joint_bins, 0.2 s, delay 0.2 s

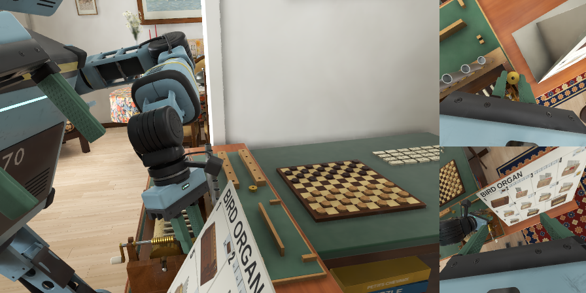R joints 131 73 -65 134 -83 95 -118, 402 -294 364, 49 11 -87, 3 -99 -11, 110. L joints 127 -1 -110 93 -95 62 67, 469 -103 118, 24 -14 -96, -50 -87 0, 24. Torso joints 413. Base. Camera 561 -511 453, -8 93 -36, 100 7 -5

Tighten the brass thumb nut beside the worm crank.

128 128 128 128 128 128 128 255 120 134 135 122 142 126 42 43 128 128 128 128
